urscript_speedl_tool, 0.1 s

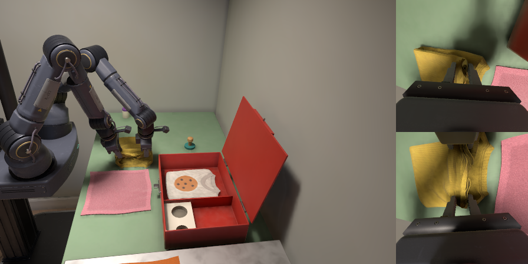R -303 766 1067, 20 92 35, 23 30 -93, 28. L -185 767 1090, -5 95 30, 16 31 -94, 28. Base. Camera 815, 4 51 86, 100 -7 0

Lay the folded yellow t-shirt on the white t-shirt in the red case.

speedl(in_tool([0.007, 0.024, -0.037, 0.00, 0.00, 0.00]), a=5) # right
rq_move(172) # right
speedl(in_tool([0.004, 0.012, -0.031, 0.00, 0.00, 0.00]), a=5) # left
rq_move(171) # left
set_base([0.000, 0.000, 0.00])
